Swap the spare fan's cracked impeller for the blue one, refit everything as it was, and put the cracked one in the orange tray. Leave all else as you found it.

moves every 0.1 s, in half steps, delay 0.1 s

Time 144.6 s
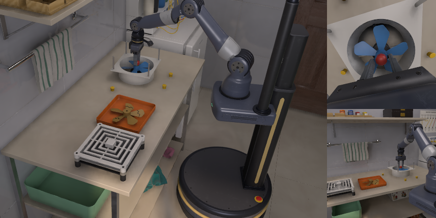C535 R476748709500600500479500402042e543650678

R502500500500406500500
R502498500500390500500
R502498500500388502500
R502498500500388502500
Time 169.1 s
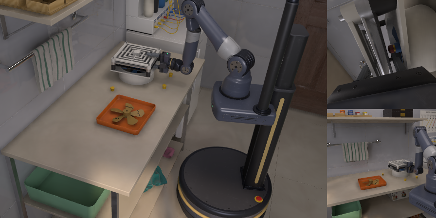C535 R489738705403499526500600500056e545655690

R563498481
R583498478
R581498476502500498484
R559500479511500483500
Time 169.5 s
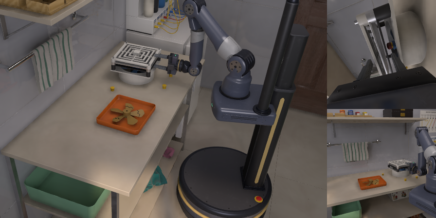C535 R503739701403500526500600500056e547656693

R533502482522502465500
R519500483532500456500
R515500481534496454500
R513498481534492454500
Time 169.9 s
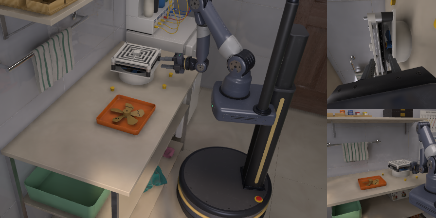C535 R510739697406519528525595518040e553647690

R511496477534490454500
R511496475534488454500
R513496475534484456500
R513496475532482456500
